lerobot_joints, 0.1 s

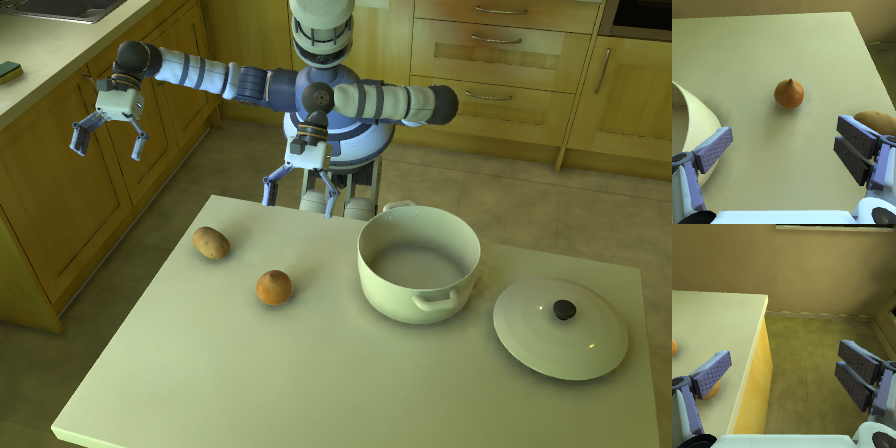R joints 155 58 78 92 -95 -66 -148, 569 -320 219, 83 5 -56, 7 -100 0, 120. L joints 145 26 84 89 -94 -80 -119, 551 92 140, 64 -3 -77, -5 -100 0, 118. Torso joints 388. Camera 1428 448 945, -71 -22 -67, -28 96 -2
{"right_j1.pos": 154.7, "right_j2.pos": 58.3, "right_j3.pos": 78.0, "right_j4.pos": 91.7, "right_j5.pos": -94.8, "right_j6.pos": -66.2, "right_j7.pos": -147.9, "right_grip.pos": 100, "left_j1.pos": 144.7, "left_j2.pos": 26.2, "left_j3.pos": 84.4, "left_j4.pos": 89.0, "left_j5.pos": -94.1, "left_j6.pos": -80.4, "left_j7.pos": -119.2, "left_grip.pos": 98, "t1.pos": 387.8}

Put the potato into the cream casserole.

{"right_j1.pos": 154.6, "right_j2.pos": 58.3, "right_j3.pos": 78.0, "right_j4.pos": 91.7, "right_j5.pos": -94.8, "right_j6.pos": -66.2, "right_j7.pos": -147.9, "right_grip.pos": 100, "left_j1.pos": 143.7, "left_j2.pos": 17.5, "left_j3.pos": 84.5, "left_j4.pos": 82.8, "left_j5.pos": -91.3, "left_j6.pos": -78.3, "left_j7.pos": -120.8, "left_grip.pos": 100, "t1.pos": 387.9}
